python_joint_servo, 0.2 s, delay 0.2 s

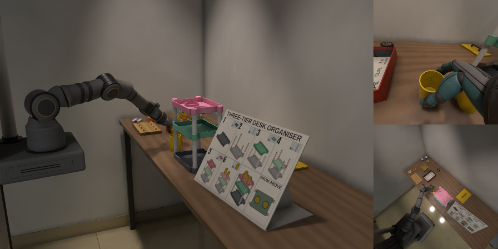R joints -10 76 33 55 79 -40 -38, 692 242 58, 40 40 -82, 72 -70 0, 67, tips 13 0 105, 18 79 106, 3 80 105. Torso joints 571. Base. Camera -29 -1384 580, 42 87 -26, 90 -43 -2
arm.servo_j([-0.171, 1.326, 0.577, 0.964, 1.377, -0.697, -0.667])
arm.gripper.move(0.067)
arm.move_thumb(0.013, 0.000, 0.105)
arm.move_index(0.018, 0.079, 0.106)
arm.move_middle(0.003, 0.080, 0.105)
torso.move(0.571)
base.move(0.000, 0.000, 0.000)

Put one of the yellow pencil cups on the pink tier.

arm.servo_j([-0.174, 1.333, 0.574, 0.957, 1.373, -0.694, -0.662])
arm.gripper.move(0.060)
arm.move_thumb(0.013, 0.003, 0.105)
arm.move_index(0.018, 0.076, 0.106)
arm.move_middle(0.003, 0.074, 0.105)
